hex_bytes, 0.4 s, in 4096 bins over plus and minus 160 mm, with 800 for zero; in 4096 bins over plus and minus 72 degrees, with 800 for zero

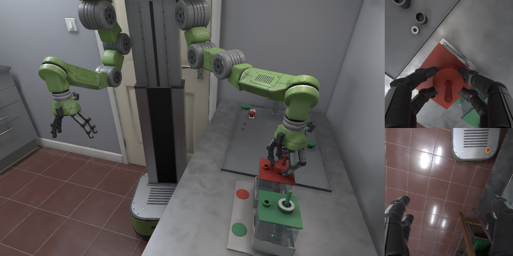R -477 482 771, 0 100 0, 100 0 -4, 126, tips 18 -74 147, 18 74 147, -18 74 147, -18 -74 147. L 287 487 566, 0 100 1, 41 1 -91, 32, tips 19 22 146, 18 -25 146, -18 -24 146, -18 23 146. Base. Camera 1454, -1 52 86, 100 1 0

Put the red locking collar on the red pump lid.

8008008008008008000008008008008008008008008008008008008007E78028057EA80FD75DD580080080080D8037F180D8037FE800800800800800800
